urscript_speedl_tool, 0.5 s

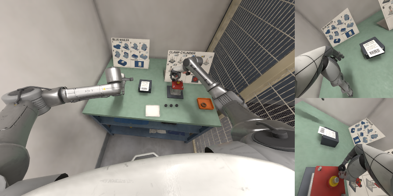R 235 617 642, 0 100 -1, -82 1 58, 11, tips 15 31 134, 16 69 135, 7 47 79, -11 43 70. L -173 548 493, 0 100 0, 16 0 -99, 104, tips 9 10 133, 25 -112 135, 6 -113 135, -11 -113 131. Base. Camera 756, 0 82 58, 100 0 0

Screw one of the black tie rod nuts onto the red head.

speedl(in_tool([0.001, 0.001, -0.001, -0.01, 0.00, 1.86]), a=5) # right
rq_move(255) # right
set_thumb([0.002, 0.017, -0.005]) # right
set_index([0.004, -0.018, -0.006]) # right
set_middle([0.000, 0.000, -0.008]) # right
set_ring([0.000, 0.000, -0.010]) # right
speedl(in_tool([0.000, 0.001, -0.001, 0.00, 0.00, 0.00]), a=5) # left
rq_move(0) # left
set_thumb([0.000, 0.000, 0.000]) # left
set_index([0.000, 0.000, 0.000]) # left
set_middle([0.000, 0.000, 0.000]) # left
set_ring([0.000, 0.000, 0.000]) # left
set_base([0.000, 0.000, 0.000])
